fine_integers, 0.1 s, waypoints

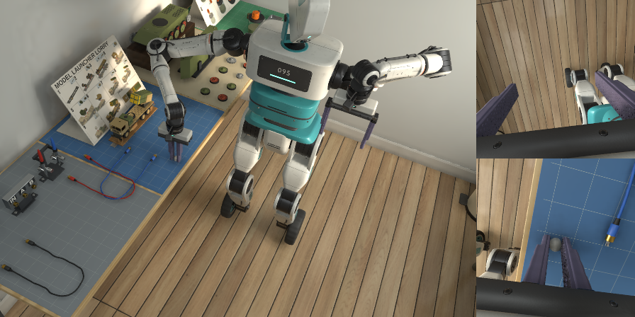R 378 -328 798, 0 0 -100, 8 -100 0, 19. L 339 281 1184, 0 0 -100, 0 -100 0, 128. Base. Camera 1469 315 2191, -64 -22 -74, -41 91 9
37779,-32771,79820,31376,1276,57,1893,33918,28125,118362,31415,13,6,12800,0,0,0

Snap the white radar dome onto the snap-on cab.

37763,-33923,84417,31374,1274,101,916,33852,28219,118412,31415,12,8,12800,59,-54,8
